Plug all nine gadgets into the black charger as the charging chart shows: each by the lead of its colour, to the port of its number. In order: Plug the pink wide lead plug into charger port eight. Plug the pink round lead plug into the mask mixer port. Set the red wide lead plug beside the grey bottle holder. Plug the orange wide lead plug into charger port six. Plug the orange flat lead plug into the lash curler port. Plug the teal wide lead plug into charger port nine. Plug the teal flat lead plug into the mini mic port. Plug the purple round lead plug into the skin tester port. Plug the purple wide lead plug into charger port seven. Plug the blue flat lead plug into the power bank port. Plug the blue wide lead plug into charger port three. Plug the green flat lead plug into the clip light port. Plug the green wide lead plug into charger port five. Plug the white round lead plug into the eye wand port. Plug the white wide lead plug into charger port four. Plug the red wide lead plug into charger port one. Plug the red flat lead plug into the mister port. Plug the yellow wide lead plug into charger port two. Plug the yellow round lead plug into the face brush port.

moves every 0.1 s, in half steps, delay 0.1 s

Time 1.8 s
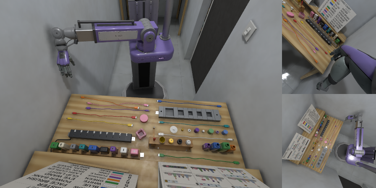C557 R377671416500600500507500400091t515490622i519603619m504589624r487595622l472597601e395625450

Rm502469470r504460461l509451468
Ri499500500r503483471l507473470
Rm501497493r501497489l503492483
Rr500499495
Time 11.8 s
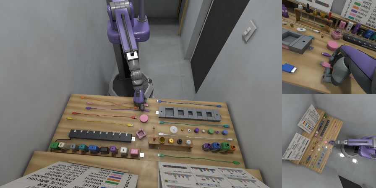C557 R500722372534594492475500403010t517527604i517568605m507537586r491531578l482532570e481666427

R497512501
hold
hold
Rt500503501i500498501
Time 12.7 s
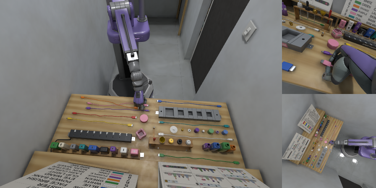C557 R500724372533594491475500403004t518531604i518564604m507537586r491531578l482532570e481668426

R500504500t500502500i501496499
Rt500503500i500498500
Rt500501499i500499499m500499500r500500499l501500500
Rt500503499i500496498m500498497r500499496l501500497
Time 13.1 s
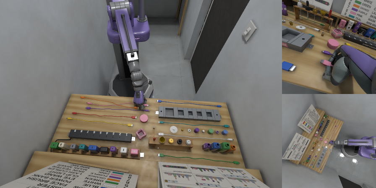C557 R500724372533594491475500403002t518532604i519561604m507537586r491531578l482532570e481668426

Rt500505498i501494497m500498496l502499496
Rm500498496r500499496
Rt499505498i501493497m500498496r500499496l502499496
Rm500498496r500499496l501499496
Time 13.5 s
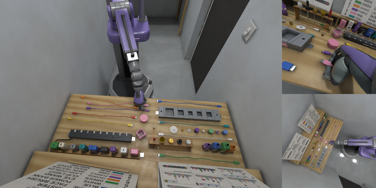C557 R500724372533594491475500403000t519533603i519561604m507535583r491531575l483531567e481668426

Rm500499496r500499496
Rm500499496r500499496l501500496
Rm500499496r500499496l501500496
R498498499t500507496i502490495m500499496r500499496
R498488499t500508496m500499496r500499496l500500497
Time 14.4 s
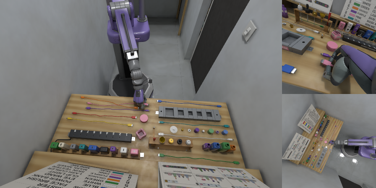C557 R500719372533594491475500403000t518534604i519561604m507532572r492528566l483530557e481664427

R486436497504502508500
R473428491506502515500
R458420486509502524500l501500501
R445414482513504536500t500504497i501493497
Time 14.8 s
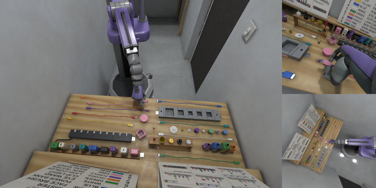C557 R497706371528596494474501403000t518534604i519561604m507533570r492528564l483531556e481651426

R435410479515506543500t500506496i501492496
R429412479516506546500i501491495
R426414482516506546500t500508495i502490494
R425414485516506546500t500509495i502489494
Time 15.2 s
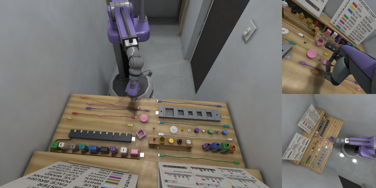C557 R483687367499600503470503405000t518534604i518561604m507533570r492528564l483531556e482634417

R425412492518506548500
R426412501520508553500
R428416508520508555500t501509494
R426418513522506556500
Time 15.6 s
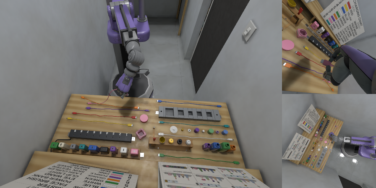C557 R466668365466593517464504407000t518534604i519560604m507533570r492528564l483531556e484620409

R425420517520506553500
R420422520519506551500
R413430520516506541500
R405436519511504529500
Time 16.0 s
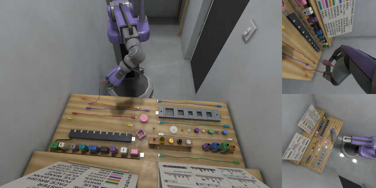C557 R448650369436571530459502409000t518534604i519560604m507533570r492528564l483531556e484614405

R402446516507502517500
R406456511
R415468510501500504500
R430476506
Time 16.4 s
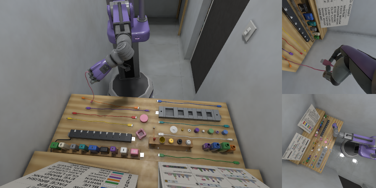C557 R428638372428560535457501410000t518534604i519560604m507533570r492528564l483531556e471608405

R446484505
R463490503
R480496502
R491498501t500507495i502492496m500500499
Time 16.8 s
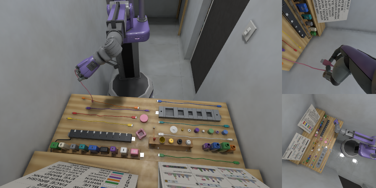C557 R416634373427559535457501410000t518534604i519560604m507533570r492528564l483531556e462606406

Rt500504497i501495498r500500498
Rt500503497i501496498
hold
hold
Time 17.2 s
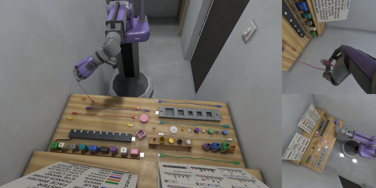C557 R415634373427559535457500410000t518534604i519561605m507533570r492528564l483531556e461606406

R499494502
R499478502
R499460502
R505450497
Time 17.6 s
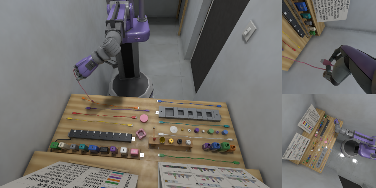C557 R415632373427559535457500410000t518534604i519562605m507532570r492528564l483531556e461604406

R513452492
R523470487
R531488483
R541498478
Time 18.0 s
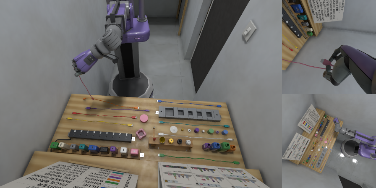C557 R417624372427559535457500410000t518534604i519562605m507532570r492528564l483531556e463597404

R549500474
R552498471
R552498471
R552498471
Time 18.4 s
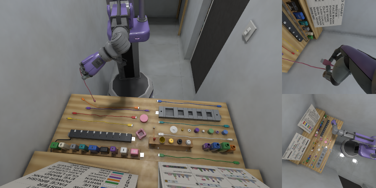C557 R427623366427559535457500410000t518534604i519562605m507532570r492528564l483531556e472596398

R549504472
R544524477
R536546480
R526558485t499503498i501494497m500500501
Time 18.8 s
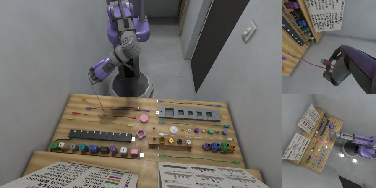C557 R438624360427559535457500410000t518534604i519562605m507532570r492528564l483531556e481598392

R514556490t499504497i501492496
R490538499t499505497
R463522504t500506496i501491495
R437520506t500505497i501492496m500500499
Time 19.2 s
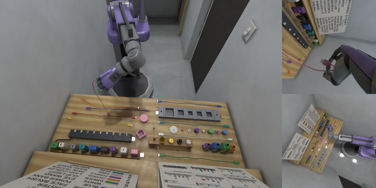C557 R442637357427558535457500410000t518534604i518561604m507532570r492528564l483531556e484607390

R418528506t500502498i501495498
R404540504
R400546503t500504497i501493497
R407550501t500505497i501492496
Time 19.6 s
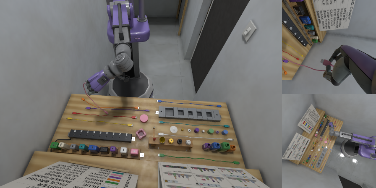C557 R426643357427559535457500410000t518534604i518562605m507532569r492528564l483531556e470613391

R420548499t500506496i502491495
R439546492t500507496i502490495
R452546486499496502500t501508495i502489494
R460552470499492502500
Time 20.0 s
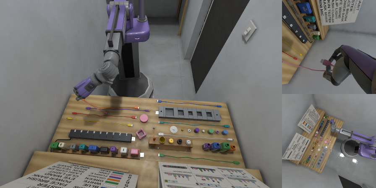C557 R410653357427559536456501410000t517534604i519561604m507532569r492528564l483531556e456622390

R463558454499490502500
R464566437501486504500
R468574426500482506500
R472580421500480506500
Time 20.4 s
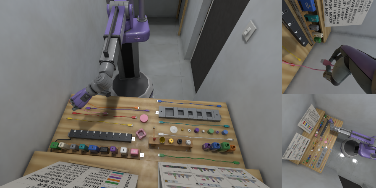C557 R401667346424557531463500407000t518534604i518561604m507532569r492528564l483531556e449634383

R475582422501480504500
R478580427501482504500
R479576436501484504500
R482568448499488504500
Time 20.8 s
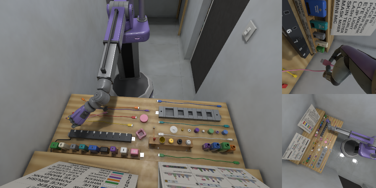C557 R396683331418553522474500403000t518534604i518561604m507532569r492528564l483531556e444650371

R484558461497492501500
R489550477
R494546492500496500500
R499540497t500507495i502491495
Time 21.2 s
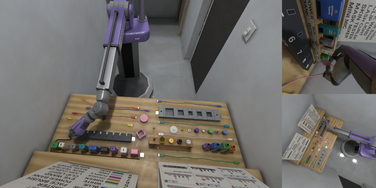C557 R391698320416551517481500402000t518534604i518561604m507532569r492528564l483531556e440663364

R501538503t500504497i501494498
R501528503t500503497i501495498
R499518502
R499508502m500500501
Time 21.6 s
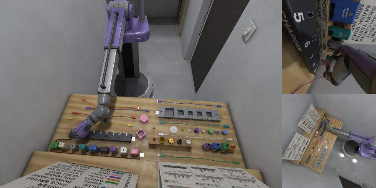C557 R391707319415551516482500402000t518534604i518561605m507532569r492528564l483531556e440670363

hold
hold
hold
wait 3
R499500504499498502500
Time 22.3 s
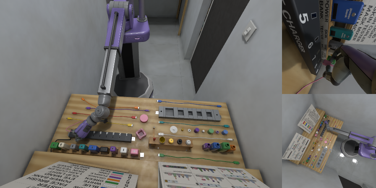C557 R391708319416551515482500402000t518534604i519561605m507532570r492528564l483531556e440671363

R501504504499498504500
R501506503
R499506502
R499506502
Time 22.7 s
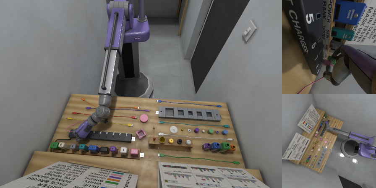C557 R392709320415550514483499401000t518534604i519561605m507532570r492528564l483531556e440673364

R499506502
hold
Ri501493496
Rt500504497i501492495
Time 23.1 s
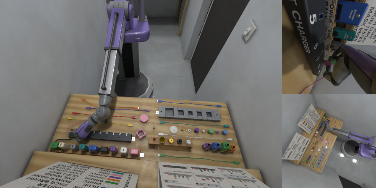C557 R391710320415550514483499401000t517534603i518562605m507532570r492528564l483531556e440674364

Rt501506497i502491495
Rt501509495i503488493r499501499
R504502501499500504500t502516490i504482488m500500502r499501500l501500502
R506502502498500506500t503521487i504478484m500500501
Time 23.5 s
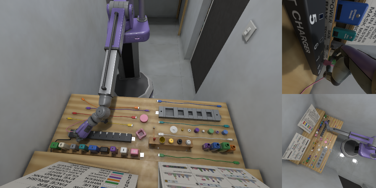C557 R391710320415550514483499401000t517534603i520561604m507532570r492529564l483531556e440674364

R508502503497500508500t503521486r500500499l501500501
R508504501496500507500t503522485m500500499
R506506502499502504500t504523484r500500498
R501508503m500500499
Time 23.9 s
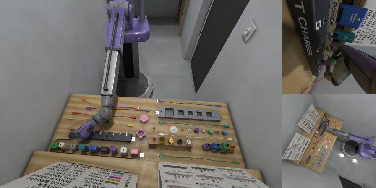C557 R393710319412546513483496402000t516534604i519560604m507532571r492529565l483531557e442677364

R499508502500502500500
R499510502500502500500
hold
hold
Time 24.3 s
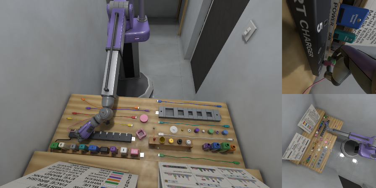C557 R393711319412546515481496402000t515535604i519560604m507532570r492529565l483531557e443677364

R497508503501500498500
R497508503499498496500
R497508501499496496500
R497508501499496496500
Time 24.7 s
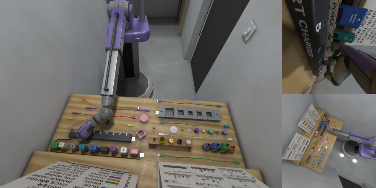C557 R393711320413548514482495402000t515535604i519560604m507532570r492529565l483531557e443677364

R497508501501504498500
R497508501501512498500
R497508501500510500500
hold
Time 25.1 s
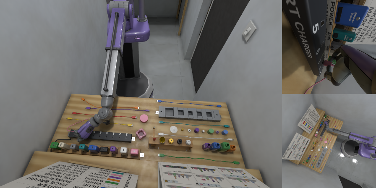C557 R393711320415549517478495403000t516535604i519560604m507532570r492529565l483531557e443676363

R499506504502490501500
R499506504500482500500
R499506504500492500500
R499506502500504500500
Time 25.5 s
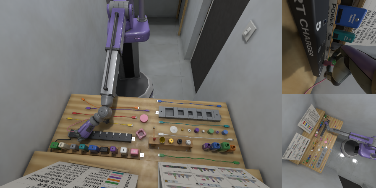C557 R393711320413549511484495401000t516535604i519560604m507532570r492529565l483531557e442677365

R499506502502506501500
Rt506522483i505479485
hold
hold
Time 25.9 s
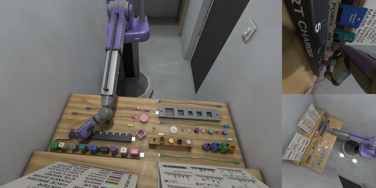C557 R393711320414548514481495402000t516535604i519560604m507532570r492529565l483531557e442677364

R497508501501500498500
R496510501501502498500
R496512501
R497514501
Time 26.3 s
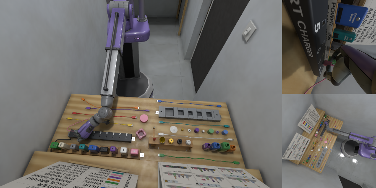C557 R393711320414549515481496402000t517535604i519560604m507532570r492529565l483531557e442676364

R497516501
R496516501
R496514501500502500500
hold
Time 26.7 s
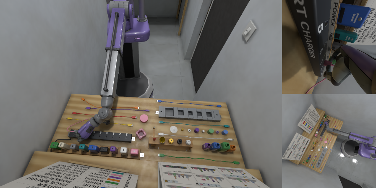C557 R393712320414549515480496402000t517535604i519560604m507532570r492529565l483531557e442677363

hold
R497502501
R499498502
R499494502
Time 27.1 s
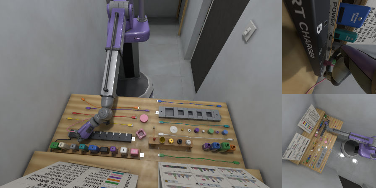C557 R393712320415550516480496402000t517535604i519560604m507532570r492529565l483531557e442677363

R501494503498500499500t504518487i504484490
Rt501507496i501494497r500500499l501500500
Rt499500500i500501500r500500501l499500500
Rt499499500r499500500l500500501
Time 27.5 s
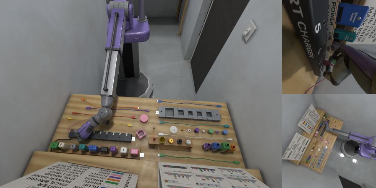C557 R393712320415550515480495402000t518535605i518561605m507532570r492529565l483531557e442677364

R499496502r499500500l500500501
Rt500498499i500500499r500500499l501500500
Rt500497500i500502500
Rt499493499i499506500m500501505r500500503l500500504
Rt500492500i499508500m500502510r500499505
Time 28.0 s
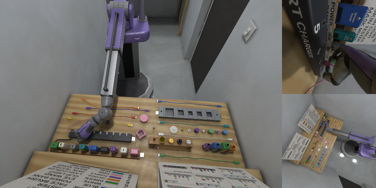C557 R393711320415550515480495402001t518531605i518564605m507532570r492529565l483531557e442676364

Rt500495500i499505500m500502511r499502509l500501509
Rt500499499m499503510l500500505
Rt500501499m499502507l500500506
R500496500m500501503r500501503l500501506
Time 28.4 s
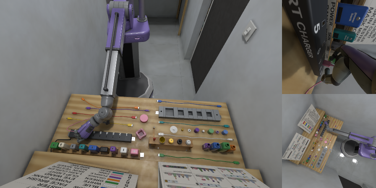C557 R393711320415550515480495402012t517525604i517570605m507535583r491530574l482531565e442676364

R506488500m500501503r500501503
R515478501i500499500l500501502
R523464499r500500501l500501502
R527456496
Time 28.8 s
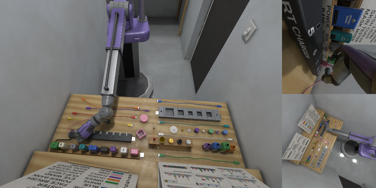C557 R395709319415550515480495402012t517526604i517570605m506536586r491532577l482532569e444674364

R520468498
hold
hold
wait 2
R516488516501500496500
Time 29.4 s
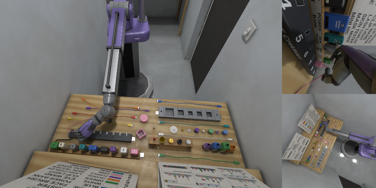C557 R399703319415550515480495402011t517526604i517570605m506536586r491531578l482532570e447669363

R535476535499498489500
R547468556497496470500
R549470569498492449500
R542476571497490438500
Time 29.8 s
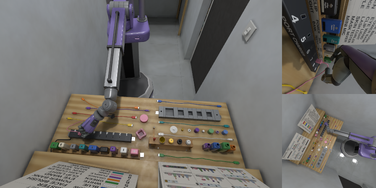C557 R404701324418555514480496402011t517526604i517570605m506536586r491531578l482532570e450662371

R533480566496490435500
R528484560496490435500
R525488559496490435500
R523490558496490435500
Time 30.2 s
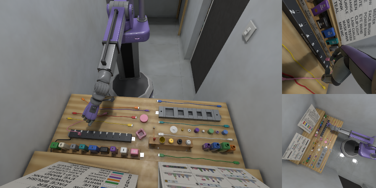C557 R415697339453588507488502401011t517526604i517570605m506536586r491531578l482532570e441646388

R523490558497490434500
R520492559499490434500
R522496562499490434500
R524498567497490434500
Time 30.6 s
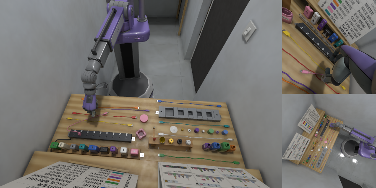C557 R421696352498600504497504400011t517526604i517570605m506536586r491531578l482532570e426641402

R528500575496490437500
R535502585496492448500
R539504593498494461500
R535506579501496477500
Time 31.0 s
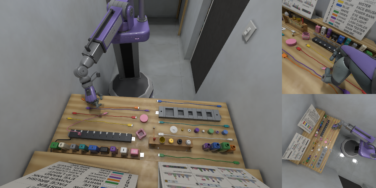C557 R429696368539592503505501400011t517526604i517570605m506536586r491531578l482532570e414646417

R524506554
R512506527
R503502509
hold
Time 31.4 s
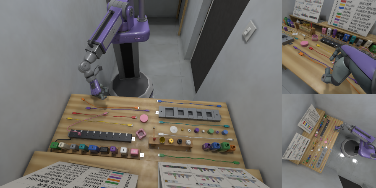C557 R435697380548588503507500400011t517526604i517570605m506536586r491531578l482532570e416649428

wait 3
R500500500
hold
R500500500
hold
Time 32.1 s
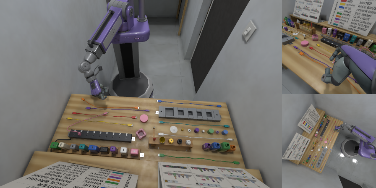C557 R435697380548588504507501400011t517526604i517570605m506536586r491531578l482532570e416649428

hold
B504497500
B514491500
B526483500
B534478500
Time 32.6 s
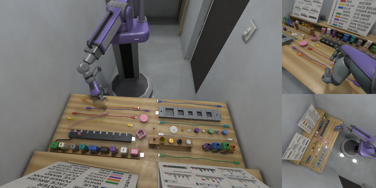C557 R433697376548588504507500400011t517526604i517570605m506536586r491531578l482532570e414649425

B533479500
B524484500
B511492500
hold
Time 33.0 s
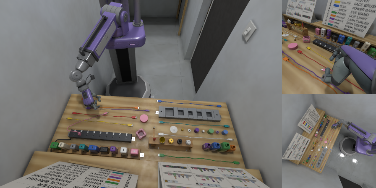C557 R425698362548588504507501400011t517526604i517570605m506536586r491531578l482532570e407649411

hold
hold
hold
hold
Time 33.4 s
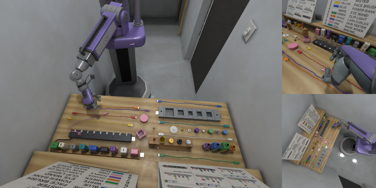C557 R425697363548588504507501400011t517526604i517570605m506536586r491531578l482532570e406649411

hold
R504518489500494500500t500501500i500499500
R508542477500488500500
R508568475498476499500t500507498i501492497m500499498r500499497l501500499
